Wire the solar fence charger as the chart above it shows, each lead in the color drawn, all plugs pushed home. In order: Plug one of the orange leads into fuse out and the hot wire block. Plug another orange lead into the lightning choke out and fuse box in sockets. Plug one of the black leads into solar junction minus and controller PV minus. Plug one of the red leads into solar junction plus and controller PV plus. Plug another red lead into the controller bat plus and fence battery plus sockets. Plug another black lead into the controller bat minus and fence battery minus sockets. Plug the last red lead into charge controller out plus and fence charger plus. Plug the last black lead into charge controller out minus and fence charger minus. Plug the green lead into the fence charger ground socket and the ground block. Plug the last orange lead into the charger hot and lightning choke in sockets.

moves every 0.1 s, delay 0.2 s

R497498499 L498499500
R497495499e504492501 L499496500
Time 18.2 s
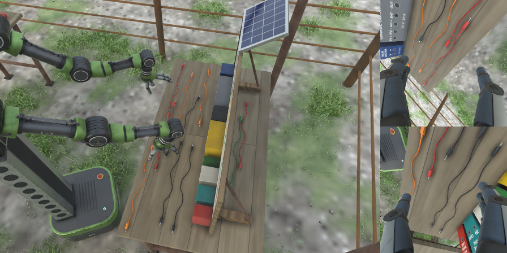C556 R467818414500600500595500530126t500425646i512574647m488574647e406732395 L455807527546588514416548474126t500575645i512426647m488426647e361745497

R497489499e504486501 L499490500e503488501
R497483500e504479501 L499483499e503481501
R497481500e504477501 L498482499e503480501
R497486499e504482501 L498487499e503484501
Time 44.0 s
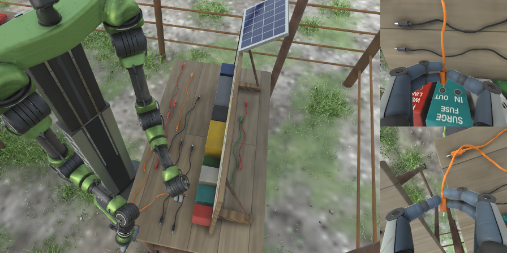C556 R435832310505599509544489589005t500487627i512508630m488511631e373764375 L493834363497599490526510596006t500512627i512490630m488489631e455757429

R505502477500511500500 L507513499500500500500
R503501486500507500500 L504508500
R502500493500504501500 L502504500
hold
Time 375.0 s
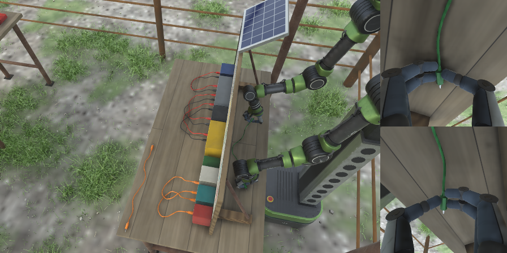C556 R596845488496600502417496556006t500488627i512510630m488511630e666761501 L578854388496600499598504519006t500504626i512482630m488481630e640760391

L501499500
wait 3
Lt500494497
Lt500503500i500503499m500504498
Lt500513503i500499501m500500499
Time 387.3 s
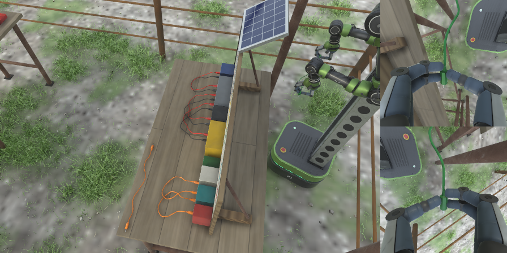C556 R721819605469594513421467551006t500488627i512510630m488511630e802752570 L671819525475594522581533451005t500513627i512491630m488490631e737752468

B498478524
B498474529
B498470534
B499466539
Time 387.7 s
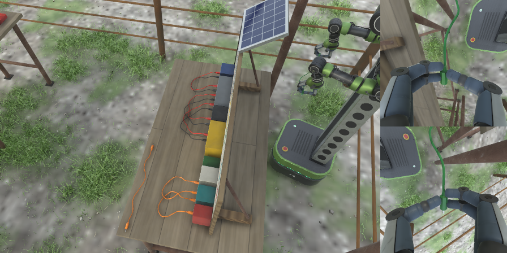C556 R722819612468594511417467545006t500488627i512510630m488511630e804752580 L678819527473594520584533457005t500513627i512491630m488490631e747752474

B499462544
B499458548
B499454552
B499450556
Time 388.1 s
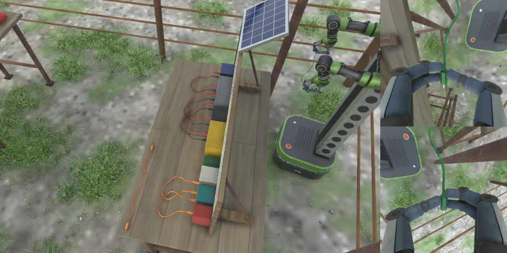C556 R721819620467594507412467535006t500488627i512510630m488511630e806752601 L687819531471594517589533468005t500513627i512491630m488490631e763752488

B498447560
B498444564
B499442567
B500439570
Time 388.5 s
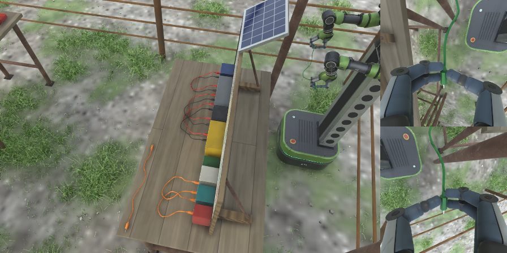C556 R717819635466594500407467517006t500488627i512510630m488511630e805752629 L702819541468594511593533486005t500513627i512491630m488490631e783752510

B499437572
B499434575
B499432577
B500431579
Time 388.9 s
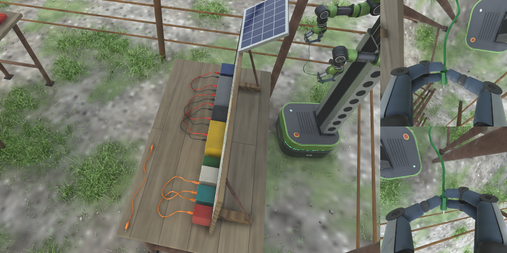C556 R711819647467594494406467499006t500488627i512510630m488511630e797752662 L714819552467594504594533504005t500513627i512491630m488490631e801752541

B500430580
B500429582
B499428582
B500427583
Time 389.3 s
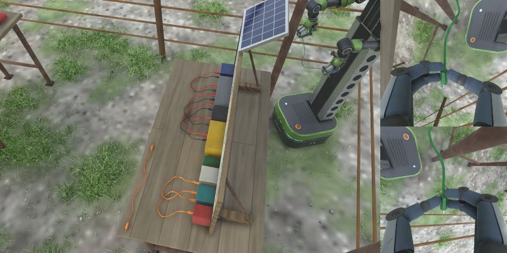C556 R700819661469594486409467476006t500488627i512510630m488511630e780752696 L725819570467594496591533527005t500513627i512491630m488490631e812752580

B500427583
B500427583
B499428582
B500429581
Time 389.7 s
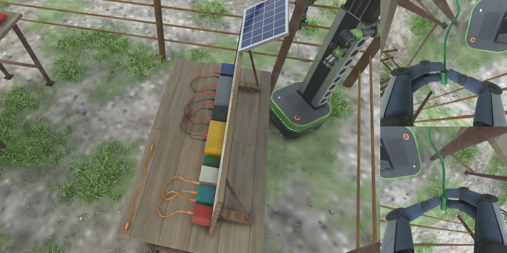C556 R685819672474594479417467455006t500488627i512510630m488511630e754752726 L732819590469594488581533548005t500513627i512491630m488490631e814752621

B500430580
B500431579
B499433577
B499435575
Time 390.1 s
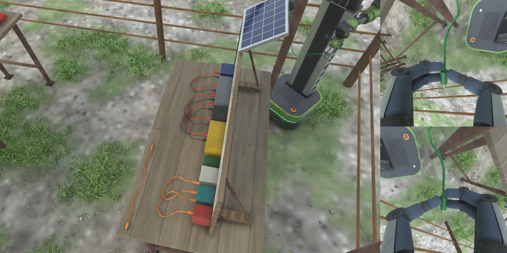C556 R666819680480594473432467434006t500488627i512510630m488511630e722752748 L734819613473594480565533568005t500513627i512491630m488490631e806752660

B499437572
B499439569
B499441567
B499444564
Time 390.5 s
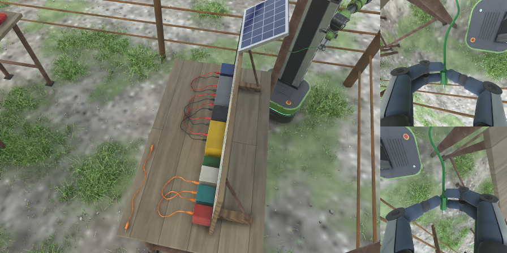C556 R650819682487594469448467421006t500488627i512510630m488511630e690752760 L730819631478594475549533580005t500513627i512491630m488490631e791752693

B499448560
B499451555
B498454552
B498458548
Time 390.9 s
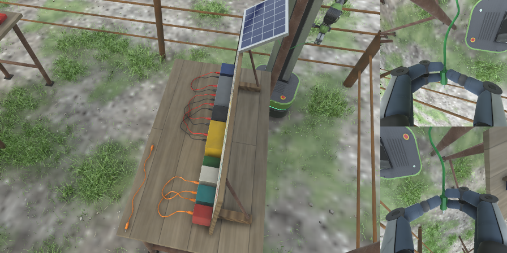C556 R638819681492594467461467414006t500488627i512510630m488511630e662752765 L725819644482594472536533587005t500513627i512491630m488490631e773752718

B499463543
B499467538
B498470534
B498474530
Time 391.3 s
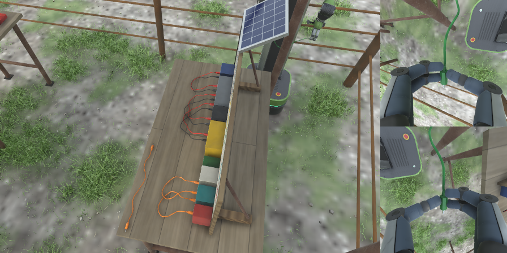C556 R629819679496594467473467410006t500488627i512510630m488511630e641752766 L720819654486594470524533591005t500513627i512491630m488490631e757752733

B499479524
B499484519
B499488514
B500492509
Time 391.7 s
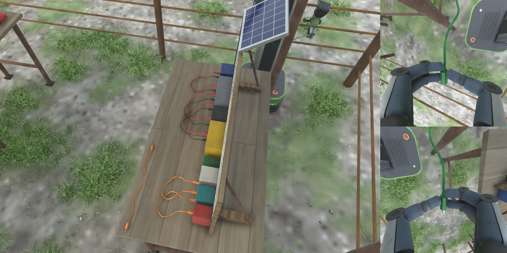C556 R623819677499594467480467408006t500488627i512510630m488511630e629752765 L716819659489594469517533593005t500513627i512491630m488490631e747752741

hold
hold
hold
hold
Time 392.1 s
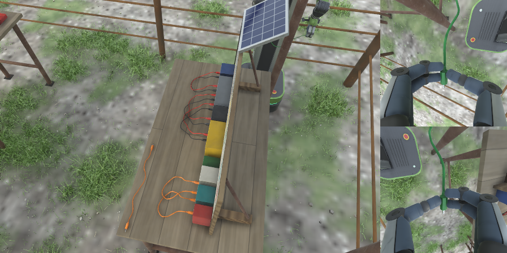C556 R622819677499594467481467407006t500488627i512510630m488511630e626752765 L716819660489594469516533593005t500513627i512491630m488490631e745752742

hold
hold
hold
hold
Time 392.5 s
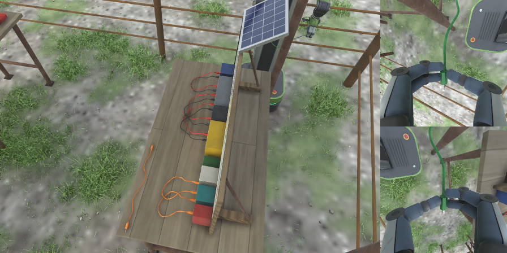C556 R623819677499594467481467408006t500488627i512510630m488511630e626752765 L716819660489594469516533593005t500513627i512491630m488490631e745752742

B500497500
B500493500
B500488500
B500482499
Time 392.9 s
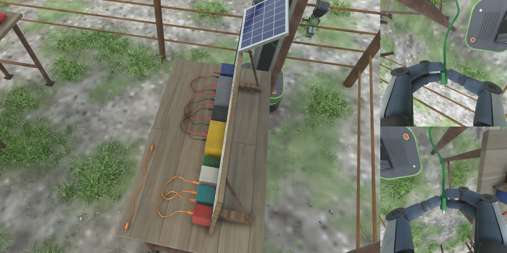C556 R622819677499594467481467407006t500488627i512510630m488511630e625752765 L715819660489594469516533593005t500513627i512491630m488490631e744752743

B500477499
B500472499
B500468500
B500463499
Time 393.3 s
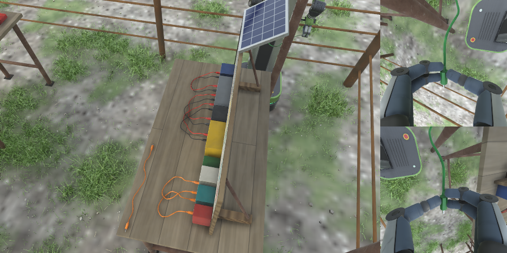C556 R610819679499594467481467408006t500488627i512510630m488511630e616752767 L704819662489594469516533593005t500513627i512491630m488490631e735752744

B499459499
B499454499
B500450499
B500447499
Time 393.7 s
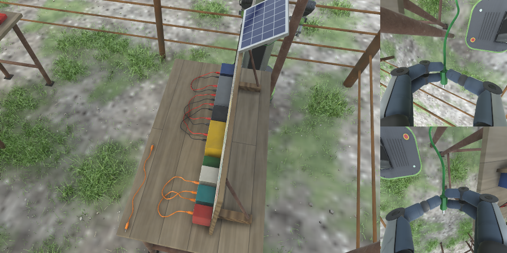C556 R595819682499594467481467408006t500488627i512510630m488511630e599752770 L688819665489594469516533593005t500513627i512491630m488490631e718752748

B499444498
B499440498
B500437499
B500435499
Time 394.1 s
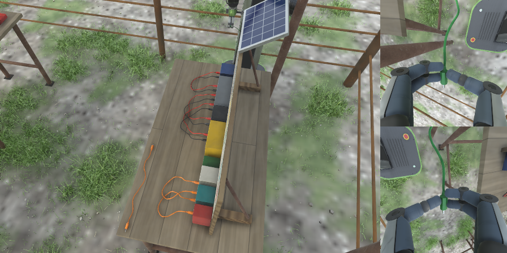C556 R568819688499594467480467408006t500488627i512510630m488511630e575752775 L661819670489594469517533593005t500513627i512491630m488490631e694752752

B499434498
B499432498
B500430498
B500429498
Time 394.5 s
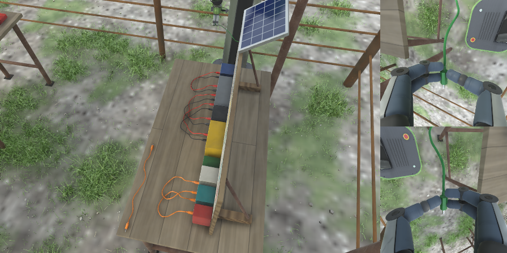C556 R543819693499594467480467408006t500488627i512510630m488511630e548752781 L636819675488594469517533593005t500513627i512491630m488490631e666752757

B499428498
B499428499
B500429499
B500429498
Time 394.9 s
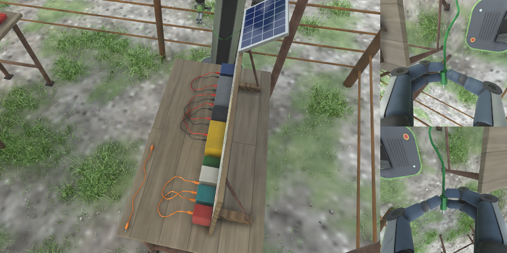C556 R512819700499594467479467408006t500488627i512510630m488511630e518752788 L605819681488594469518533593005t500513627i512491630m488490631e636752763

B499430498
B499431498
B499433498
B500435498
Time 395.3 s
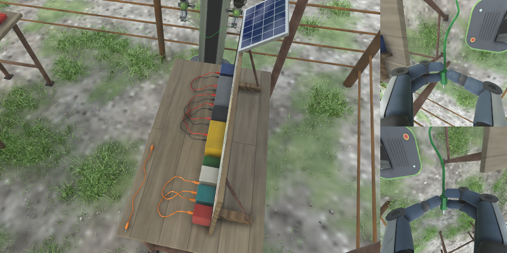C556 R479819708498594467479467408006t500488627i512510630m488511630e488752794 L571819688488594469518533593005t500513627i512491630m488490631e607752769

B500438499
B499441499
B499443499
B500447498
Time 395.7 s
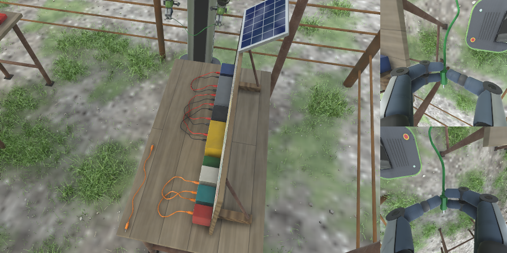C556 R455819713498594467478467408006t500488627i512510630m488511630e462752800 L548819693488594469519533593005t500513627i512491630m488490631e580752775

B500450498
B499454499
B500458500
B500463499
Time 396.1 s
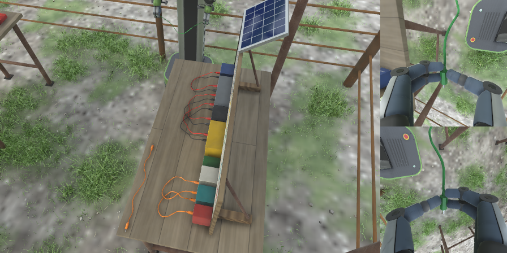C556 R432819718498594467478467408006t500488627i512510630m488511630e441752805 L524819698488594469519533593005t500513627i512491630m488490631e559752779

B500468499
B500473499
B500477499
B499482500
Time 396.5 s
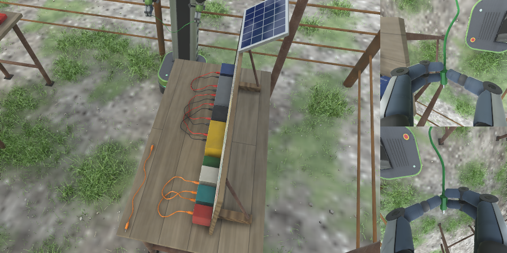C556 R420819721498594467478467408006t500488627i512510630m488511630e427752809 L512819701488594469519533592005t500513627i512491630m488490631e545752782

B500487500
B500493500
hold
hold
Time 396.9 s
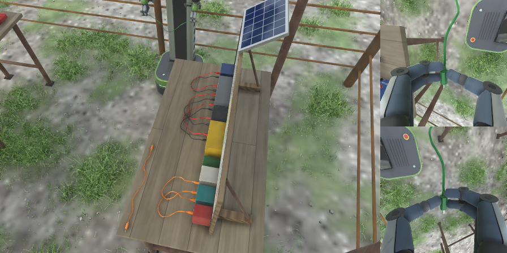C556 R414819723498594467478467408006t500488627i512510630m488511630e421752810 L506819702488594469519533592005t500513627i512491630m488490631e539752784

hold
hold
hold
hold
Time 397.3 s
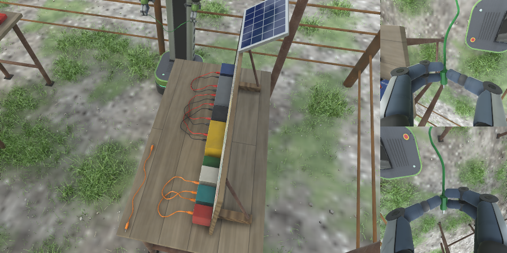C556 R415819723498594467478467408006t500488627i512510630m488511630e421752810 L507819702488594469519533592005t500513627i512491630m488490631e539752784

hold
hold
B500498503
B500495509
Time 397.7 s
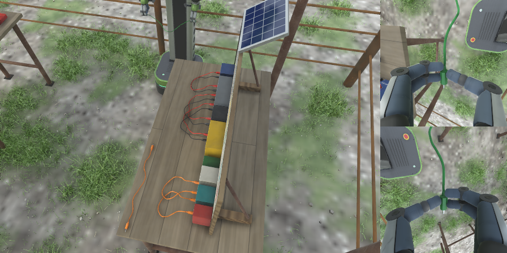C556 R414819723498594467478467408006t500488627i512510630m488511630e421752810 L507819702488594469519533592005t500513627i512491630m488490631e539752784

B500492514
B500489519
B500486524
B500484530
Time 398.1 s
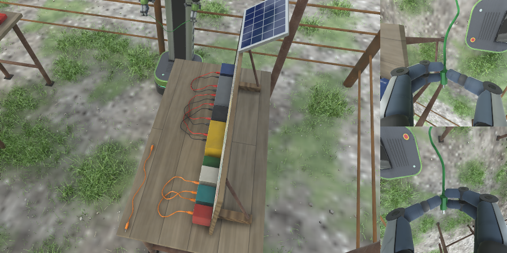C556 R414819721499594467481467407006t500488627i512510630m488511630e417752809 L507819704489594469516533593005t500513627i512491630m488490631e536752787

B500481535
B500478539
B501475544
B501473549
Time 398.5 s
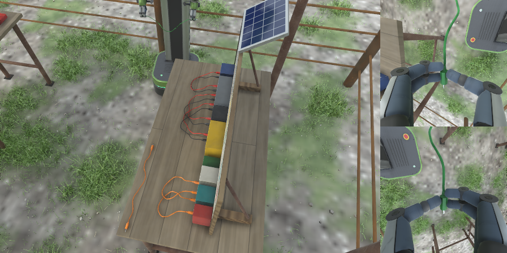C556 R411819717502594467491467406006t500488627i512510630m488511630e406752804 L506819709492594468506533594005t500513627i512491630m488490631e526752794

B501470553
B501468557
B501466562
B501464565
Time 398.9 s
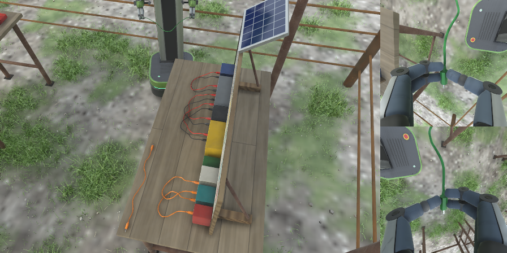C556 R408819709508594467506467406006t500488627i512510630m488511630e389752795 L503819717497594467491533594005t500513627i512491630m488490631e510752804

B502462568
B502460572
B502459575
B502457577
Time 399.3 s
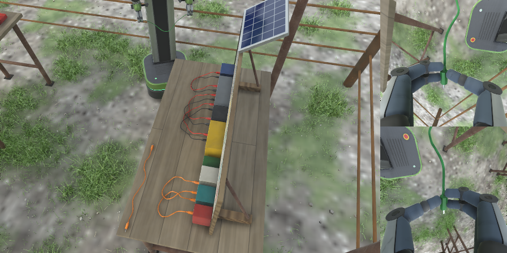C556 R406819700514594470525467409006t500488627i512510630m488511630e370752779 L497819726504594467472533590005t500513627i512491630m488490631e486752813

B502455580
B502454582
B503454584
B503453585
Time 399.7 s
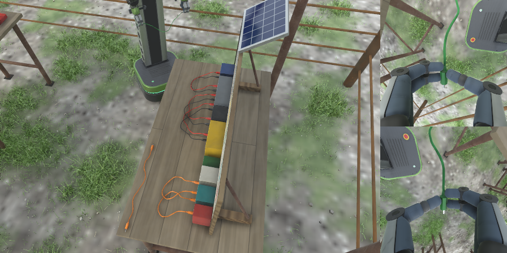C556 R407819687522594475548467419006t500488627i512510630m488511630e353752757 L487819736513594469449533580005t500513627i512491630m488490631e457752817

B503452586
B503452586
B503452587
B503451588
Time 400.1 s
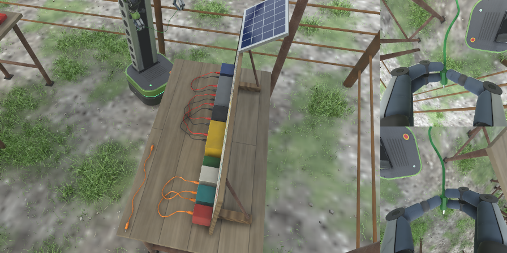C556 R410819676527594480565467432006t500488627i512510630m488511630e340752729 L477819742519594473433533566005t500513627i512491630m488490631e426752813

B503451587
B503452586
B503453586
B502453585
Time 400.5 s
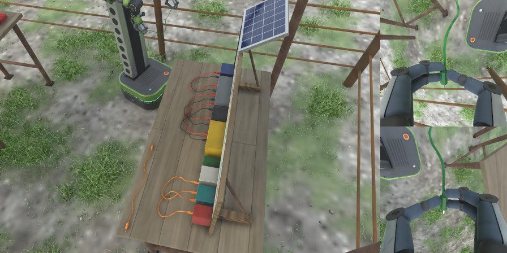C556 R416819664531594488581467451006t500488627i512510630m488511630e335752698 L464819746526594479418533547005t500513627i512491630m488490631e397752802

B502454583
B502455581
B503456579
B502457576
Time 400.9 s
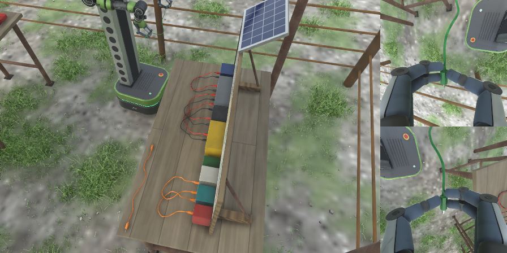C556 R425819656533594496590467472006t500488627i512510630m488511630e338752668 L451819747530594486409533525005t500513627i512491630m488490631e372752784

B502459574
B502461571
B502463567
B501465563
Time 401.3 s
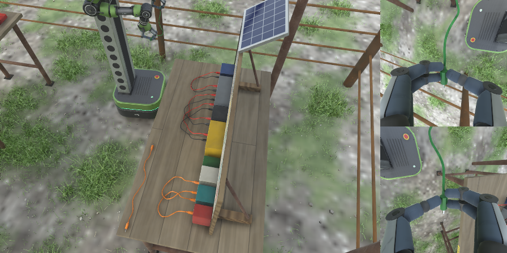C556 R436819649533594504594467495006t500488627i512510630m488511630e347752642 L438819744533594494406533502005t500513627i512491630m488490631e354752763

B501467560
B501469556
B501471552
B500473547
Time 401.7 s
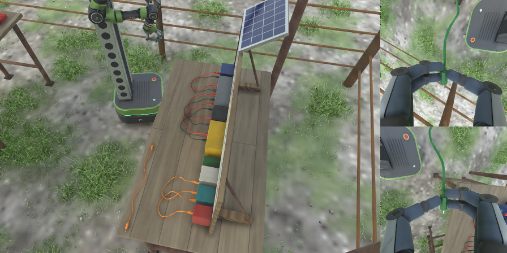C556 R443819647532594509594467510006t500488627i512510630m488511630e359752624 L431819741533594499406533487005t500513627i512491630m488490631e344752744

B500476543
B500479538
B501482533
B500485527
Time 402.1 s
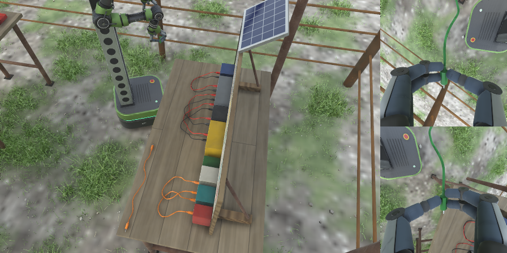C556 R450819645531594514592467522006t500488627i512510630m488511630e369752612 L425819737533594504409533475005t500513627i512491630m488490631e338752729

B500488522
B500490517
B500493512
B500496507
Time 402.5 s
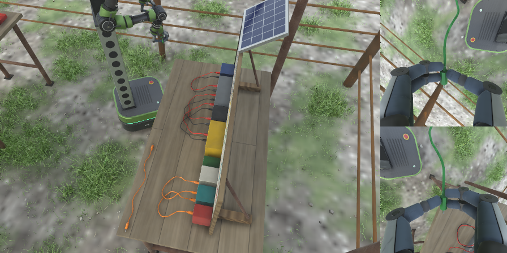C556 R454819645529594516590467529006t500488627i512510630m488511630e375752606 L422819735533594506411533468005t500513627i512491630m488490631e336752720

hold
hold
hold
hold
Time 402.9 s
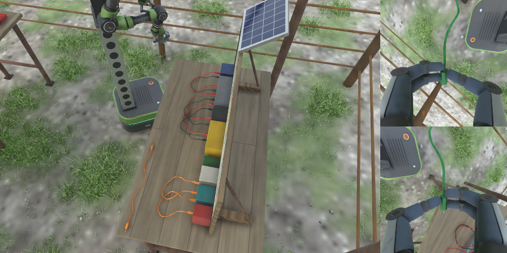C556 R454819645529594516590467530006t500488627i512510630m488511630e376752605 L422819735533594506411533467005t500513627i512491630m488490631e336752719

hold
B499499499
B496495496
B494493493
